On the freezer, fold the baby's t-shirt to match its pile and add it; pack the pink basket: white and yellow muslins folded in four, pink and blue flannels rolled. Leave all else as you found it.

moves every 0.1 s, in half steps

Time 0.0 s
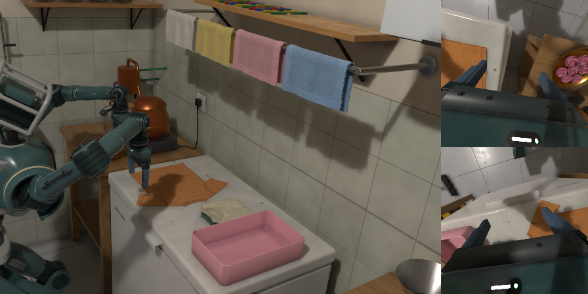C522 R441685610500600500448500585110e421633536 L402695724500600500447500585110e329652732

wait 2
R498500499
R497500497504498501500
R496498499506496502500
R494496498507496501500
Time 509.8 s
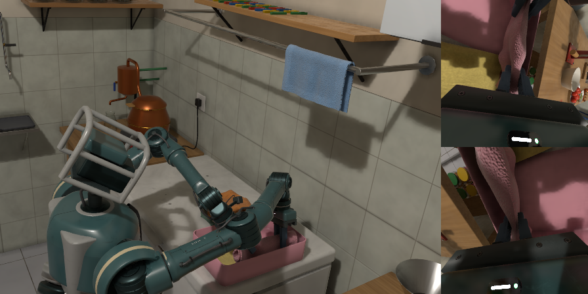C522 R567714564510597479452523584016e528665509 L541709549565575490546451426016e458647609

R500510503497500497500 L499508502
R499508504 L497508503
R498508506498500496500 L496508505e496496502
R496510505 L496508505
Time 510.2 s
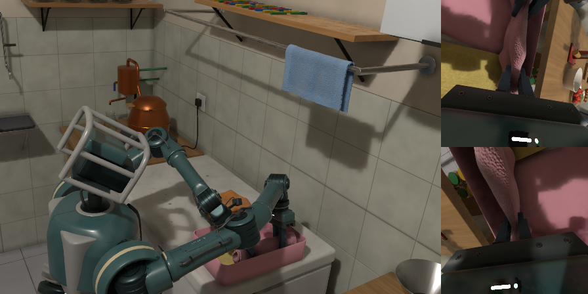C522 R567717565512597477452526584016e528666510 L541711549565575490546451426016e458647609

R496508505498500499500 L493506505
R498508506 L494508508
R496508507498498499500 L495508506
R496506507 L495506506
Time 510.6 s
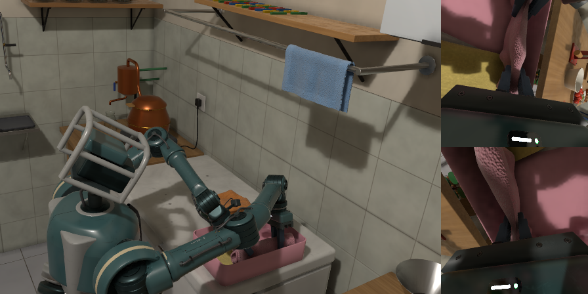C522 R566718567513596477452527583016e527666511 L540713551565575490546450426016e457648610

R496506507498500499500 L494504508
R495506509 L494506508
R495506509500500500500 L494506508
R495506509 L495506509
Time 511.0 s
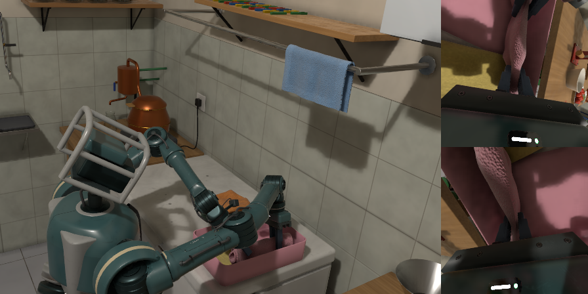C522 R565720568513596476452527583016e526667513 L538714553565575490546451426016e456648612

R495506509502500501500 L495504509502500501500
R495506509504500501500 L494504508505500504500
R495506509506500502500 L494504508505500504500
R494504511505500504500 L492506509505500504500
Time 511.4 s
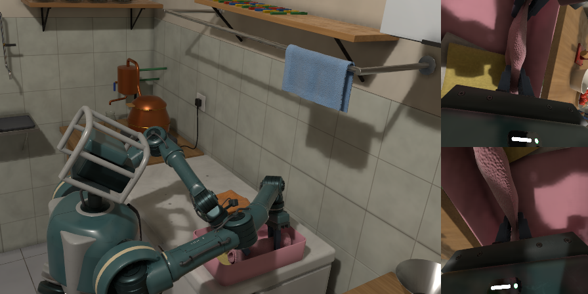C522 R563721570511597479452524584016e526668514 L537715555564577492547454425016e456648612

R494504511505500504500 L493504512507500504500
R494504511507500504500 L494502511507500504500
R494504511507500504500 L492504509506500505500
R496504507506500502500 L494502508505500504500
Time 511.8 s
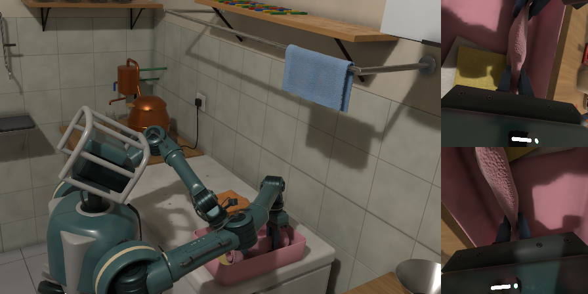C522 R562721573508598484451518585016e527669514 L536716557561579496548459423016e456647612

R499502504 L497500503
hold
hold
R505504494500500500516 L504502493500500500515
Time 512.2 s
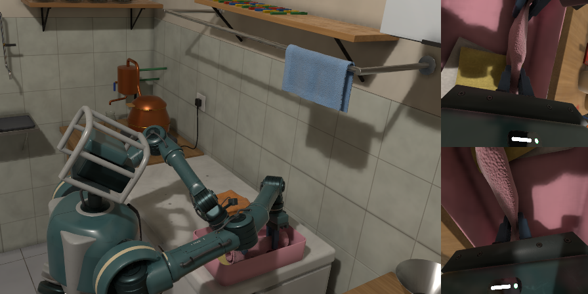C522 R562722573508598484451518585017e527669513 L536716557561579497548459422016e456647612

R509506486500500500521 L509504486500500500521
R510504485 L510502485
R509496486 L507498488
R507488488 L506492489
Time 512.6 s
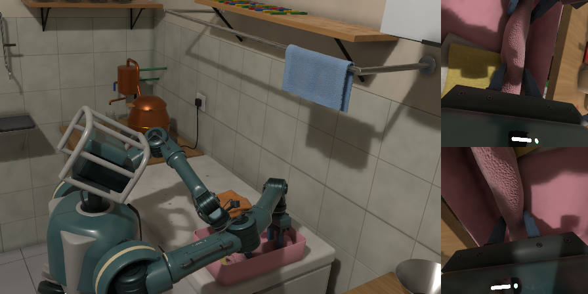C522 R564722570508598484451518586037e528669511 L538716554561579497548459422037e458648609

R506484489 L508486491e502490488
R505482491 L506482492
R505480491 L505482491
R506480492 L505482491
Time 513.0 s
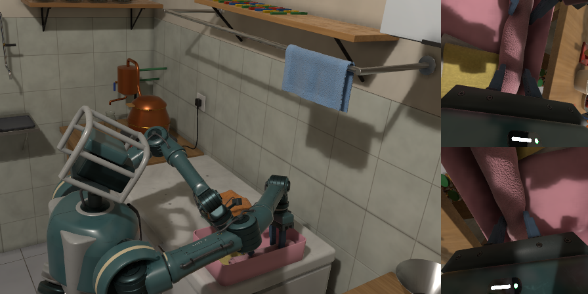C522 R565718568508598484451518585037e529667509 L539712552561579497548460422037e458646607

R505482494 L504482493
R502482494 L504482495
R502482494 L504482495
R503482497502500501500 L503482497
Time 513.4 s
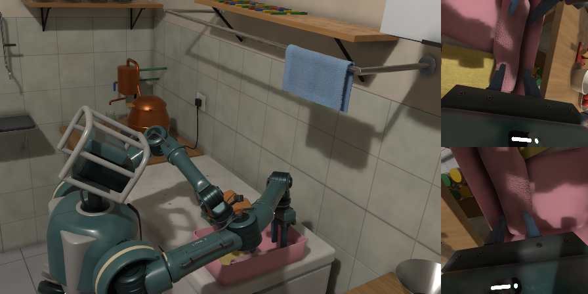C522 R566714566508598484451517585037e529665508 L540708551561579497548460422037e458645606

R500482500 L501482498
R500482500503500503500 L500482500
R500480500503500503500 L500482500
R501480498503500503500 L498484499
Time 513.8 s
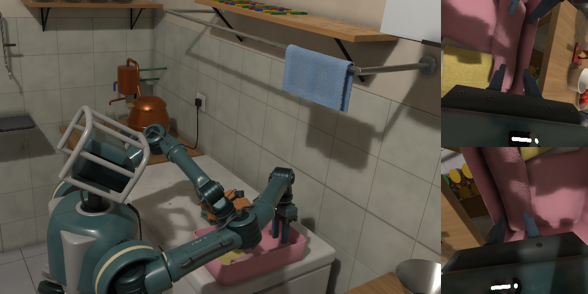C522 R566709566506599487451515586037e528663508 L540704551561579497548459422037e457643606

R500482500503500503500 L496484499
R500482500503500503500 L496482499
R499480502503500503500 L497482500
R499480502503500503500 L497482500
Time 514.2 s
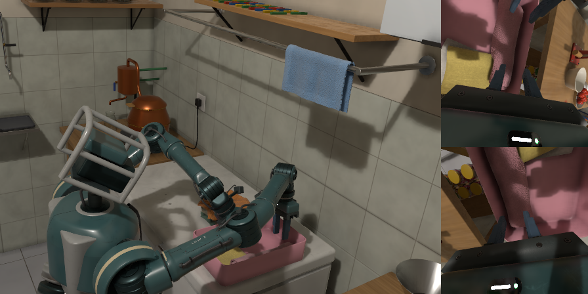C522 R566706566504599489451512586037e528662508 L539701550561579497548459422037e456642606

R500482500503500503500 L496482499
R500482500503500503500 L494482498
R500480500504500501500 L493484499
R500480500504500501500 L492484501
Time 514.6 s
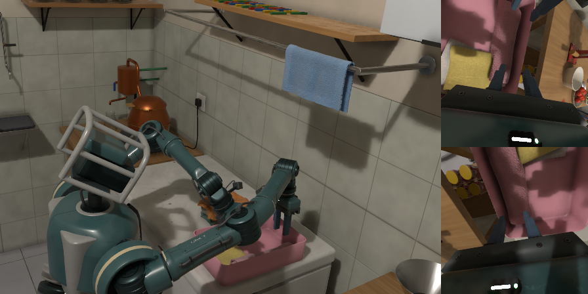C522 R566701566503600492450508586037e528660507 L537697550561579497548459423037e454641607

R500480500503500503500 L493482502
R500480500503500503500 L493482502
R500482500503500503500 L490484502
L494490501
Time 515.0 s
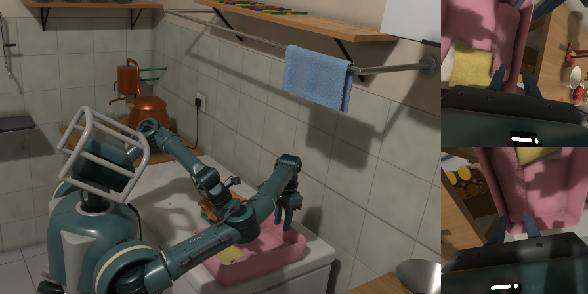C522 R566697566501600494450505587037e527659507 L536693551561579497548459422037e453639608

R500498500
R500500500 L500500500
hold
hold
hold
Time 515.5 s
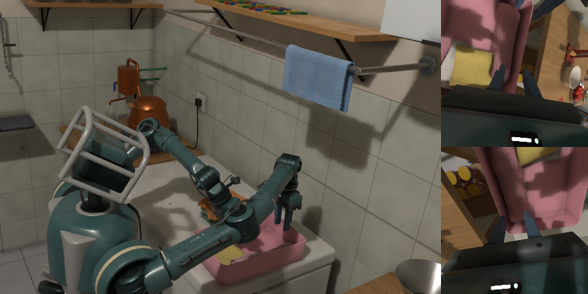C522 R566697566501600494450505587037e527659508 L535693551561579497548459422037e452639608

L497502497493500502500
L491502492488500505500
L488502490481498508500
L484502484477498509500
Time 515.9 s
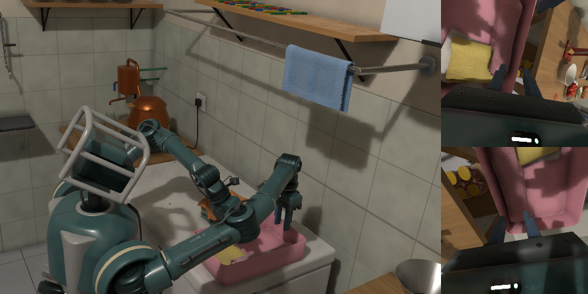C522 R566697566501600494450505587037e527659508 L533693549558581488551453428037e452641610

L480500483470498511500
L476496482463496514500
L473490483458496517500
L470484483452496520500
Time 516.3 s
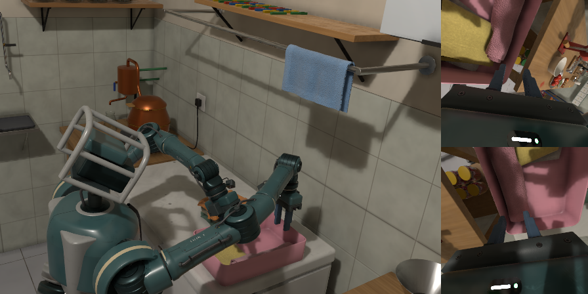C522 R566697566501600494450505587037e527659508 L528692545549580466559441445037e451647618

L469476487447494521500e488558552
L469468493444494521500e484566554
L467458502438492522500e475568555
L469448513434490523500e467572556
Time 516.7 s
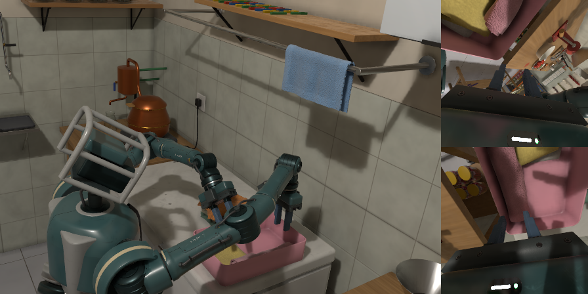C522 R566697566501600494450505587037e527659508 L521684544540565435571433478037e446660630

L470442527433490525500e462576552
L470434543430490525500e454582550
L470430561430488522500
L468428580427486523500
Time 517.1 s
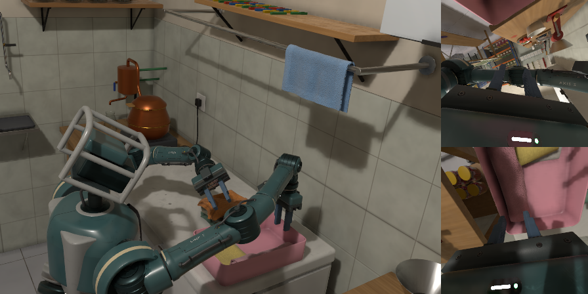C522 R566697566501600494450505587037e527659508 L514669555539530413582446518037e436677641

L468430595428484524500
L467432613428482524500
L462440622431482521500
L457446631432482519500e403562514
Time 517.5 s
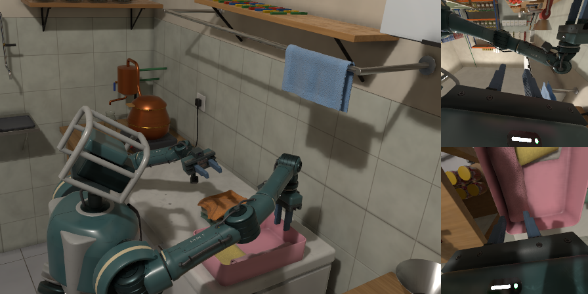C522 R566697566501600494450505587037e527659508 L506655581550489414584480551037e416691648

L452452634432482519500
L447458633437484520500
L443462626438488522500
L440466619436490525500
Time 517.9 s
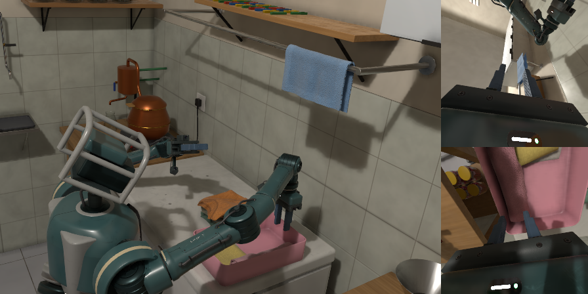C522 R566697566501600494450505587037e527659508 L493646609563461433577521560037e393699648

L445470605436494527500e412496484
L450472596435500529500
L458476582434506526500
L464476572432508526500e436464481
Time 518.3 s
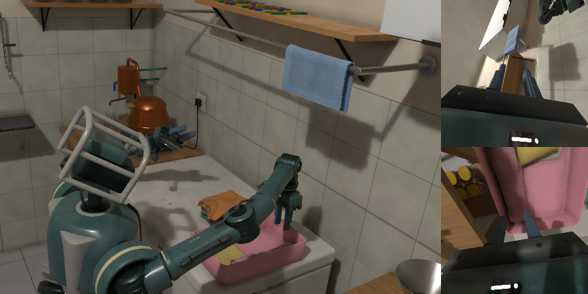C522 R566697566501600494450505587037e527659508 L483640629573448456568563538037e374694644

L472478560434512526500e448458481
L482478550436516525500e459452484
L493480541436516525500e469446485
Re500500500 L503482531437516526500e477442487
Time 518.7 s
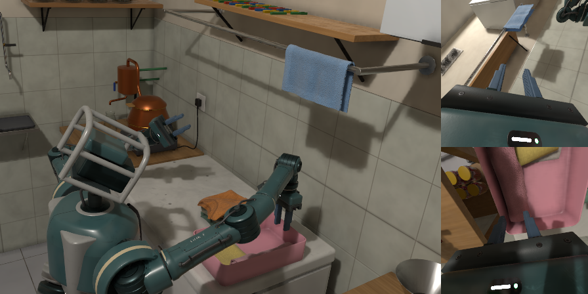C522 R566697566501600494450505587037e527659508 L479636639579445472557582500037e364684640

L512486520440518523500e486440489
L524494512440520523500e499436492
L532498503443520523500e508438494
L538504495444520524500e517442496
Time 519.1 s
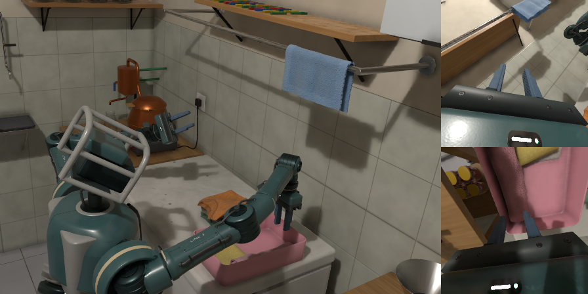C522 R566697566501600494450505587037e527658508 L485634641586451484536579450037e363670638

L546510488445520522500
L548514483448518522500
L550520477450518523500
L551526472451518522500e536460501
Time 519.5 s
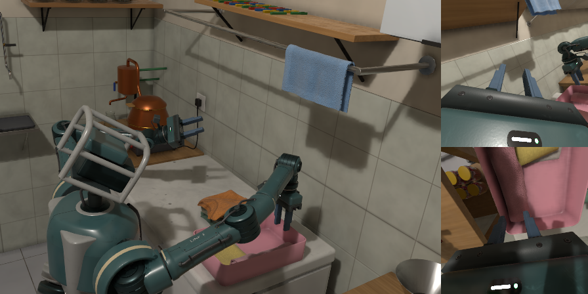C522 R566697566501600494450505587037e527658508 L496638637592462489514557419037e369658638

L548530470455516520500e539470503
L547532469457516521500e537472502
L542532468461514519500e538474501
L540532468465512518500e537480502
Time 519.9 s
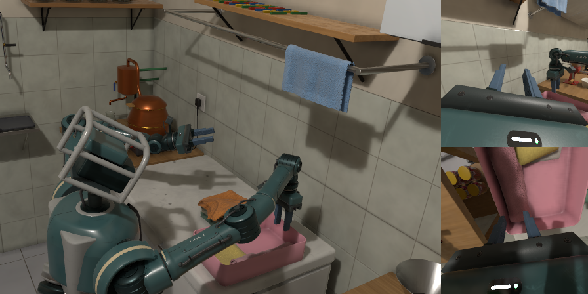C522 R566697566501600494450505587037e527659508 L506645630595472489497529404037e378651638

L537530468469512516500e534484502
L530528470472510516500e530488501
L524526473476508514500e527490502
L521522478481506510500e522492502
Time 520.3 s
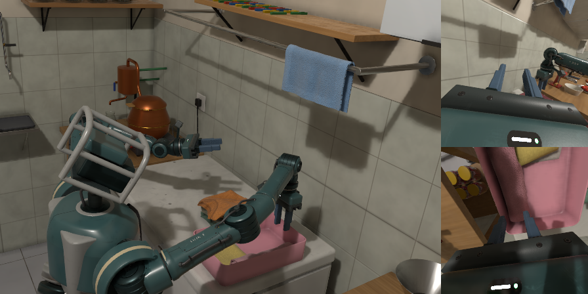C522 R566697566501600494450505587037e527659508 L513651624597480487488508401037e385648639

L514518483485504509500e517496501
L510514488489504507500
L506506492495502503500
L503502497497500500500
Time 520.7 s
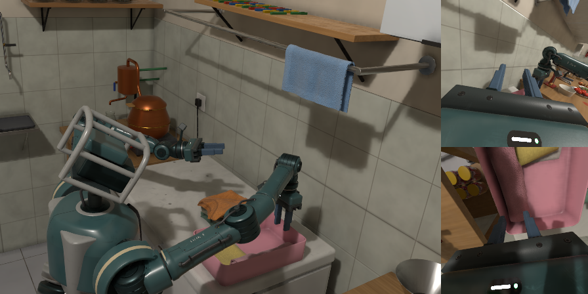C522 R566697566501600494450505587037e527659508 L515653621598483486486500401037e388648639

hold
hold
hold
R492498504505512507503
R482496509507522514500
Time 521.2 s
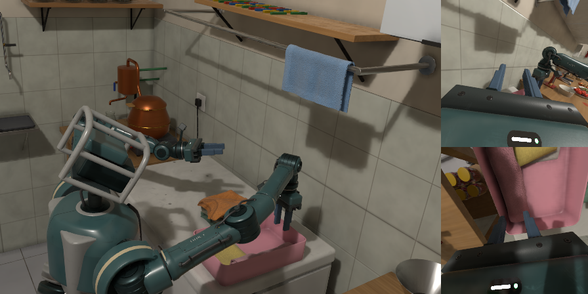C522 R565697567499600496453503588037e527659507 L515653621597482486486500401037e388647639

R480494509509526515500
R478494511510526516500
R480492509510526516500
R480492509509526515500
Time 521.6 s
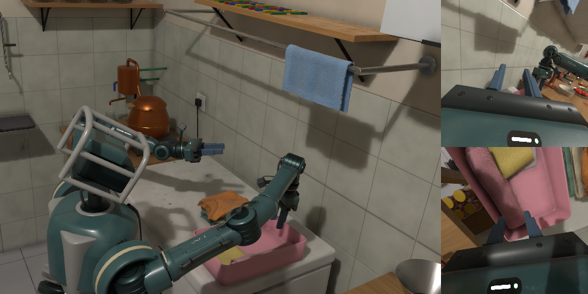C522 R561695569487599504472492596040e528660506 L515653621597482486486500401037e388647639

R479490506509526515500
R479490506510526516503
R481490508510526516500
R482490506510526516500
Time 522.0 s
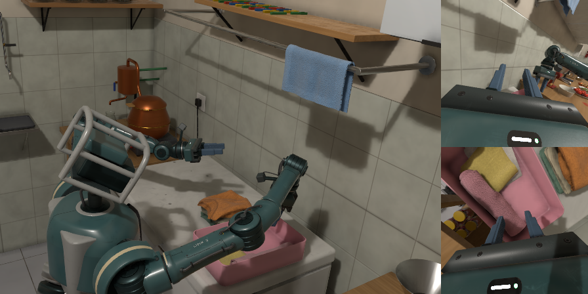C522 R556693571477596515493483598043e530660502 L515653621597482486486500401037e388647639

R482488503509526515500
R482488503509526515500
R482488503509526518500e510500469
R485488503508524519500
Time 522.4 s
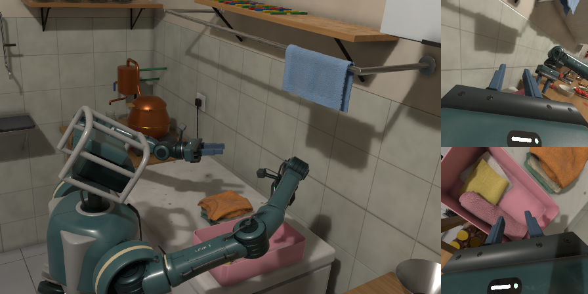C522 R552690571470591527516477596043e533661495 L515653621597482486486500401037e388648639

R485488503505522519500
R482488503501522521500
R482484500497522523500
R482482500495520525500
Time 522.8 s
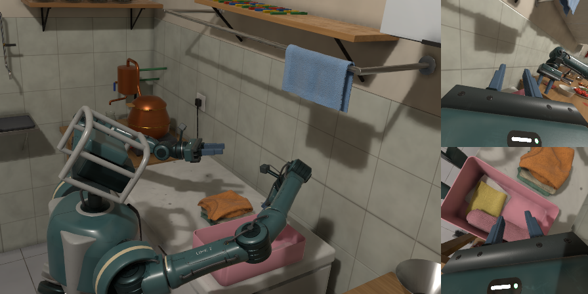C522 R548687572461586534536481591043e534662492 L515653621597482486486500401037e388648639

R482482500498520524500
R482482500498520524500
R482480500498520524500 L500500500
R482480500498520524500
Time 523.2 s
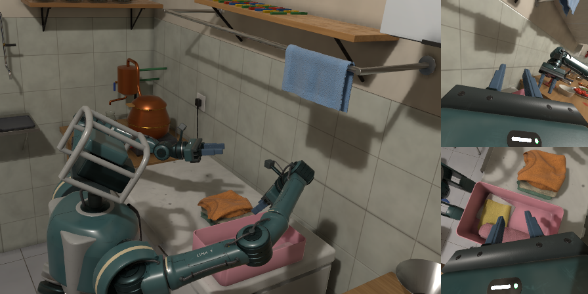C522 R544683572451578539552490585043e534663490 L515653621597482486486500401037e388648639

R483480499498522524500
R484478500498522524500
R486478499498520524500
R486478499498520524500
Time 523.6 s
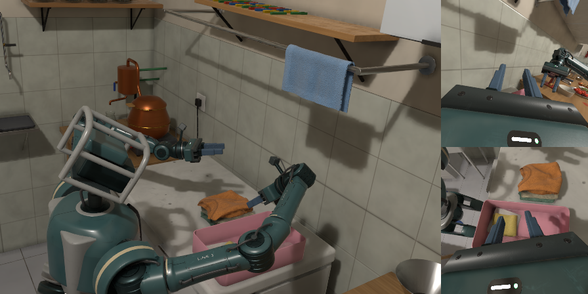C522 R541678572444569546566503575043e536664485 L515653621597482486486500401037e388648639

R487478497497520523500
R487478497497520523500
R490478497498520524500
R491478498498520524500
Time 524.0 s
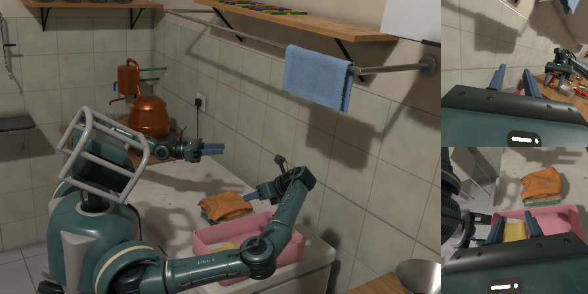C522 R538673571440559554575517564043e536665480 L515653621597482486486500401037e388648639

R493478496494516526500
R492478494493512528500
R494478495491512529500e501498493
R494480495490512528500e499496492
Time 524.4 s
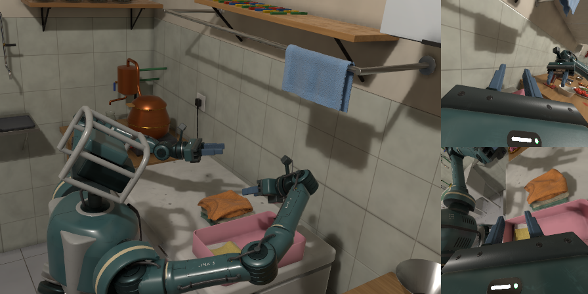C522 R537669570435549558576537554043e537666477 L515653621597482486486500401037e388648639

R494478495491512526500
R494478495491510526500
R494478495490510528500
R497478495491512529500
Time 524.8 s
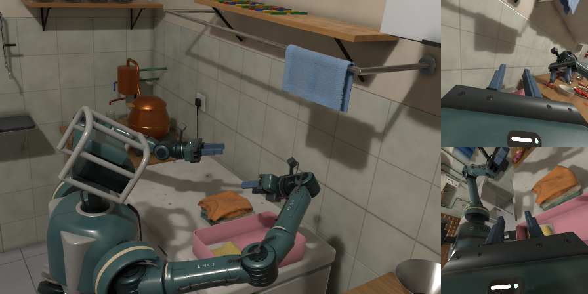C522 R535664569430539560570556545043e537666475 L515653621597482486486500401037e388648639

R497478495491512529500
R495478493490512528500
R495478493491510526500
R498476493493510528500
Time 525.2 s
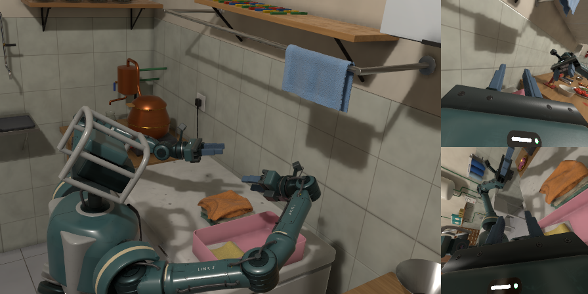C522 R534659568429528564560573534043e537668472 L515653621597482486486500401037e388648639

R501478493491512529500
R499478492490512528500
R499476492490512528500
R501476493491512529500
